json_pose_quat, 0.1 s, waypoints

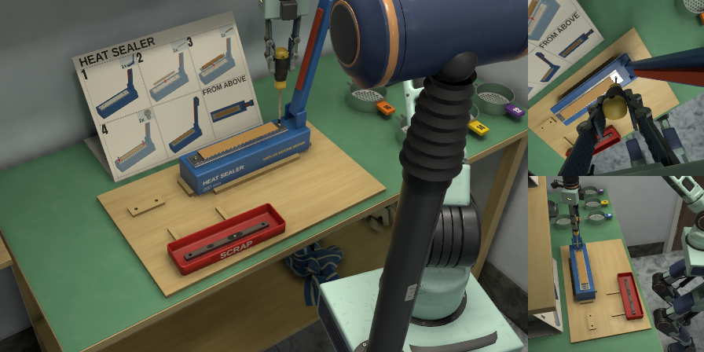R 622 50 1020, -1 0 -100, -10 -100 0, 31. Camera -561 508 1806, 70 -25 -66, -32 -95 2
{"arm": {"position": [0.622, 0.050, 1.020], "rotation": [0.001, 0.999, -0.048, -0.003], "gripper": 0.031}}

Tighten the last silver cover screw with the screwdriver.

{"arm": {"position": [0.623, 0.051, 1.016], "rotation": [0.001, 0.980, -0.197, -0.003], "gripper": 0.000}}
